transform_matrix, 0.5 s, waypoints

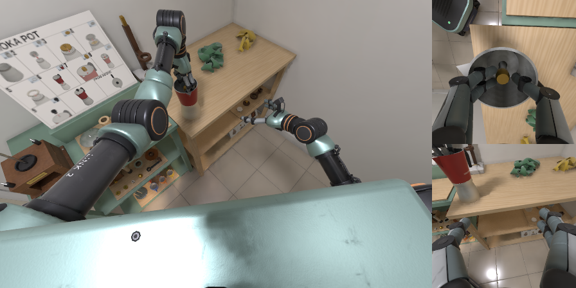R 523 -230 916, 78 44 -45, 49 -87 -1, 118, tips 0 -68 145, 12 67 146, -12 67 146. L 661 55 952, 0 0 -100, 81 58 0, 24, tips 0 21 145, 12 -20 146, -12 -20 146. Base. Camera 118 -9 1429, 46 -6 -88, -13 -99 0
right matrix: 0.399 0.490 0.776 0.523 0.217 -0.872 0.439 -0.230 0.891 -0.006 -0.454 0.916; gripper: 0.118; thumb: 0.000 -0.068 0.145; index: 0.012 0.067 0.146; middle: -0.012 0.067 0.146
left matrix: -0.584 0.812 0.001 0.661 0.812 0.584 0.000 0.055 0.000 0.001 -1.000 0.952; gripper: 0.024; thumb: 0.000 0.021 0.145; index: 0.012 -0.020 0.146; middle: -0.012 -0.020 0.146
base: 0.000 0.000 0.000

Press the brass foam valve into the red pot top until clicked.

right matrix: 0.399 0.490 0.776 0.523 0.218 -0.872 0.438 -0.231 0.891 -0.006 -0.454 0.916; thumb: 0.000 -0.069 0.145; index: 0.012 0.067 0.147
left matrix: -0.584 0.812 0.001 0.662 0.812 0.584 0.001 0.055 0.000 0.002 -1.000 0.952; gripper: 0.000; thumb: 0.000 -0.008 0.131; index: 0.012 0.004 0.137; middle: -0.012 0.004 0.138
